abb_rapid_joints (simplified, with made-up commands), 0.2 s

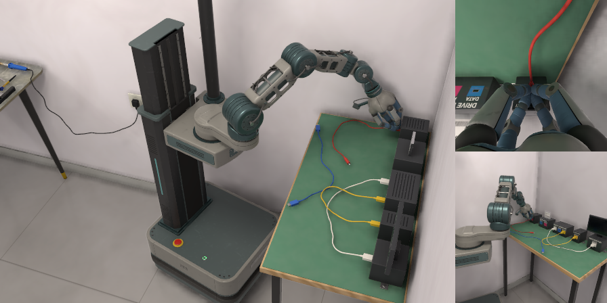R joints 10 -73 51 72 31 29 -18, 616 418 61, 57 14 -81, 38 83 41, 1, tips 0 -12 160, 12 0 160, 0 9 157, -8 0 158. Torso joints 520. Camera 1088 -1202 1401, -46 58 -67, 81 59 -6
MoveAbsJ [9.8,-73.4,50.7,71.7,30.7,29.2,-17.7], v10, fine, tool0;
g_MoveTo 1.0;
Set_thumb [0.0,-11.5,159.6];
Set_index [12.2,0.0,159.7];
Set_middle [0.0,8.5,157.4];
Set_ring [-8.2,0.0,158.3];
Set_torso [520.2];

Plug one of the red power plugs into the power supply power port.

MoveAbsJ [9.5,-72.7,51.4,71.0,31.1,27.7,-17.9], v40, fine, tool0;
g_MoveTo 0.0;
Set_thumb [0.0,20.2,137.8];
Set_index [-30.5,0.0,125.3];
Set_middle [0.0,-28.7,126.4];
Set_ring [31.3,0.0,125.9];
